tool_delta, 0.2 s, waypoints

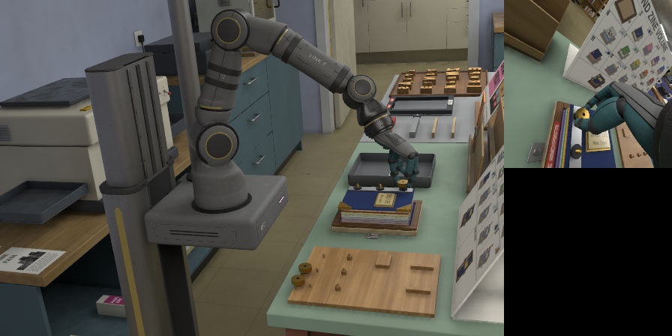R 279 513 1246, -2 100 1, 66 1 -75, 10, tips 13 24 105, 13 55 105, 6 37 53. Base. Camera 588, -3 34 94, 99 10 0

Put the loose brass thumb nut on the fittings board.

R499500500499500453490t501513496i502485495m500500500 B500500500
